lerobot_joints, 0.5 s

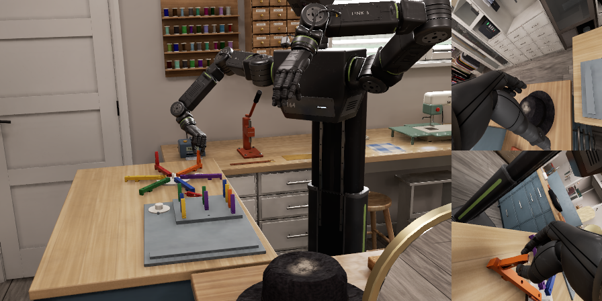R joints 74 121 -122 89 144 -75 -159, 102 -527 74, 24 13 -96, -5 99 12, 9, tips 10 24 103, 14 52 105, 6 38 52, -8 36 47, -18 35 43. L joints 134 46 -117 107 88 -68 60, 539 183 395, 0 0 -100, -100 0 0, 81, tips 13 10 103, 18 -89 104, 3 -90 105, -11 -90 102, -24 -88 86. Torso joints 875. Base. Camera 1495 783 557, -74 -62 -24, -63 77 -4
{"right_j1.pos": 74.4, "right_j2.pos": 121.1, "right_j3.pos": -122.1, "right_j4.pos": 88.6, "right_j5.pos": 143.7, "right_j6.pos": -75.1, "right_j7.pos": -159.2, "right_grip.pos": 11, "right_thumb_x.pos": 10.3, "right_thumb_y.pos": 23.7, "right_thumb_z.pos": 103.3, "right_index_x.pos": 13.9, "right_index_y.pos": 51.6, "right_index_z.pos": 105.4, "right_middle_x.pos": 5.7, "right_middle_y.pos": 38.5, "right_middle_z.pos": 51.7, "right_ring_x.pos": -8.3, "right_ring_y.pos": 35.8, "right_ring_z.pos": 47.2, "right_little_x.pos": -18.3, "right_little_y.pos": 35.0, "right_little_z.pos": 42.9, "left_j1.pos": 133.9, "left_j2.pos": 46.5, "left_j3.pos": -116.8, "left_j4.pos": 107.1, "left_j5.pos": 88.2, "left_j6.pos": -67.8, "left_j7.pos": 59.9, "left_grip.pos": 100, "left_thumb_x.pos": 12.6, "left_thumb_y.pos": 10.4, "left_thumb_z.pos": 103.3, "left_index_x.pos": 17.7, "left_index_y.pos": -89.0, "left_index_z.pos": 104.3, "left_middle_x.pos": 3.3, "left_middle_y.pos": -89.5, "left_middle_z.pos": 105.2, "left_ring_x.pos": -10.5, "left_ring_y.pos": -90.1, "left_ring_z.pos": 102.1, "left_little_x.pos": -23.7, "left_little_y.pos": -87.9, "left_little_z.pos": 85.7, "t1.pos": 874.6, "forward.pos": 0.0, "left.pos": 0.0, "turn_left.pos": 0.0}

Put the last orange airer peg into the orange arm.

{"right_j1.pos": 69.3, "right_j2.pos": 124.6, "right_j3.pos": -110.6, "right_j4.pos": 102.0, "right_j5.pos": 140.2, "right_j6.pos": -74.6, "right_j7.pos": -149.8, "right_grip.pos": 14, "right_thumb_x.pos": 11.7, "right_thumb_y.pos": 22.8, "right_thumb_z.pos": 104.2, "right_index_x.pos": 12.9, "right_index_y.pos": 56.0, "right_index_z.pos": 105.4, "right_middle_x.pos": 5.7, "right_middle_y.pos": 35.8, "right_middle_z.pos": 59.1, "right_ring_x.pos": -8.2, "right_ring_y.pos": 33.9, "right_ring_z.pos": 54.4, "right_little_x.pos": -17.8, "right_little_y.pos": 33.5, "right_little_z.pos": 47.1, "left_j1.pos": 133.8, "left_j2.pos": 46.4, "left_j3.pos": -116.8, "left_j4.pos": 107.1, "left_j5.pos": 88.1, "left_j6.pos": -67.7, "left_j7.pos": 59.9, "left_grip.pos": 100, "left_thumb_x.pos": 12.6, "left_thumb_y.pos": 10.4, "left_thumb_z.pos": 103.3, "left_index_x.pos": 17.7, "left_index_y.pos": -89.0, "left_index_z.pos": 104.3, "left_middle_x.pos": 3.3, "left_middle_y.pos": -89.5, "left_middle_z.pos": 105.2, "left_ring_x.pos": -10.5, "left_ring_y.pos": -90.1, "left_ring_z.pos": 102.1, "left_little_x.pos": -23.7, "left_little_y.pos": -87.9, "left_little_z.pos": 85.7, "t1.pos": 874.8, "forward.pos": 0.0, "left.pos": 0.0, "turn_left.pos": 0.0}
